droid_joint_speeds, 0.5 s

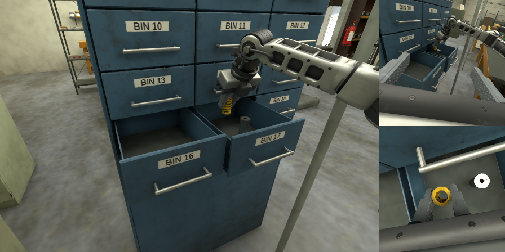R joints 100 57 -85 78 -99 78 -156, 590 -384 157, 47 -2 -88, -5 -100 0, 29. L joints 42 23 6 137 -92 81 -2, 357 93 315, 38 -92 -7, -92 -38 -8, 110. Torso joints 398. Camera 123 -38 385, 80 -36 -48, -41 -91 0

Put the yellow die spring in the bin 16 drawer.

[0.14, -0.38, -0.09, 0.24, -0.23, 0.38, 1.24, 0.83, 0.01, 0.00, 0.00, 0.00, 0.00, 0.00, 0.00, 0.00, -0.001]
